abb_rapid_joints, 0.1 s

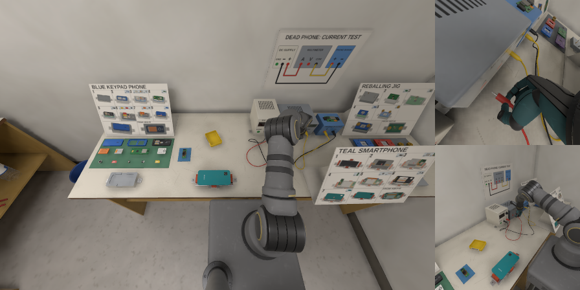R joints 3 63 -39 75 37 40 52, 542 -263 33, 20 36 -91, -4 -93 -38, 1, tips 14 29 89, 16 47 91, 5 37 53. Torso joints 576. Base. Camera 12 158 737, 57 0 -82, 0 -100 0
MoveAbsJ [3.4,63.5,-39.3,74.5,36.7,39.8,51.8], vmax, fine, tool0;
g_MoveTo 0.7;
Set_thumb [14.4,28.7,89.3];
Set_index [15.8,46.5,91.2];
Set_middle [5.4,37.5,53.2];
Set_torso [575.9];
Set_base [0.0,0.0,0.0];

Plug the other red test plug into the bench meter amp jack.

MoveAbsJ [3.7,64.3,-39.3,72.7,36.7,40.4,52.5], vmax, fine, tool0;
g_MoveTo 0.0;
Set_thumb [17.4,43.7,81.3];
Set_index [18.8,31.6,81.2];
Set_middle [5.4,38.5,52.2];
Set_base [0.0,0.2,0.0];
